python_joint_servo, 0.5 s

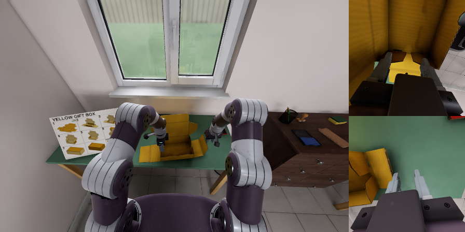R joints 6 42 0 107 4 23 -17, 493 -227 834, 13 2 -99, 14 -99 0, 34. L joints -13 28 29 90 -1 32 -71, 455 98 824, 2 0 -100, -100 -9 -2, 67. Torso joints 635. Base. Camera 22 1 1516, 72 2 -69, 3 -100 0
right.servo_j([0.101, 0.733, 0.001, 1.875, 0.073, 0.404, -0.303])
right.gripper.move(0.034)
left.servo_j([-0.227, 0.489, 0.503, 1.579, -0.013, 0.554, -1.239])
left.gripper.move(0.067)
torso.move(0.635)
base.move(0.000, 0.000, 0.000)

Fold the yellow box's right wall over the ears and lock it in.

right.servo_j([-0.077, 0.617, -0.002, 1.964, 0.033, 0.386, -0.089])
right.gripper.move(0.064)
left.servo_j([-0.222, 0.506, 0.509, 1.572, 0.002, 0.545, -1.258])
